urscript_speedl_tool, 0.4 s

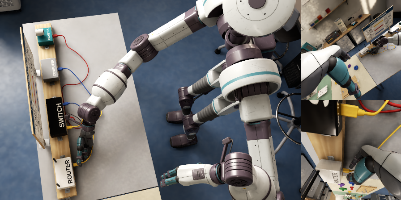R -139 1659 312, -17 5 -98, 21 98 1, 9, tips 20 37 153, 24 79 155, 9 54 82. L 269 1184 176, 0 100 0, 99 0 13, 119, tips 21 14 152, 30 -130 154, 6 -130 154. Base. Camera 1711, 12 92 36, 99 -12 0

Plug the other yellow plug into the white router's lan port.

speedl(in_tool([-0.004, 0.002, -0.001, 0.00, 0.00, 0.00]), a=5) # right
rq_move(241) # right
set_thumb([0.002, 0.003, 0.000]) # right
set_index([-0.002, -0.005, 0.000]) # right
set_middle([-0.001, 0.001, 0.022]) # right
speedl(in_tool([0.000, 0.000, 0.000, 0.00, 0.00, 0.00]), a=5) # left
rq_move(0) # left
set_thumb([0.000, 0.000, 0.000]) # left
set_index([0.000, 0.000, 0.000]) # left
set_middle([0.000, 0.000, 0.000]) # left
set_base([0.000, 0.000, 0.000])
